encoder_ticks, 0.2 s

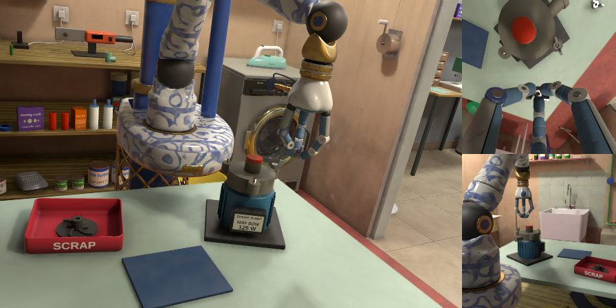R joints 7 33 39 82 -22 72 -61, 542 161 205, 1 -1 -100, -9 100 -1, 10, tips 0 -14 145, 10 5 144, -12 7 145. Torso joints 515. Base. Camera 1257 -263 486, -87 34 -35, 31 94 14
2125,2421,2487,2984,1801,2868,1351,10,0,-14,145,10,5,144,-12,7,145,515,0,0,2048

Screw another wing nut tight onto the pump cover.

2216,2406,2518,3022,1795,2856,1145,0,0,-9,143,4,2,141,-4,2,141,515,0,0,2048
